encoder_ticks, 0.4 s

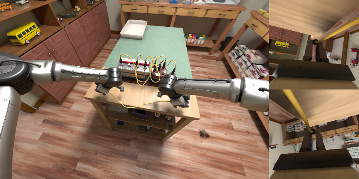R joints 108 18 -126 94 91 -100 -15, 537 -194 63, -1 -68 -73, 99 -9 7, 12. L joints 107 33 -123 100 79 -102 -23, 537 292 65, 3 68 -73, -100 -4 -7, 12. Torso joints 270. Camera 233 15 531, 59 12 -80, 20 -98 0
3278,2252,617,3114,3087,909,1879,12,3262,2426,650,3188,2948,887,1784,12,270

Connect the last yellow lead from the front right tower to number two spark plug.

3294,2287,702,3059,3125,973,1921,0,3287,2441,739,3127,3035,949,1823,0,270
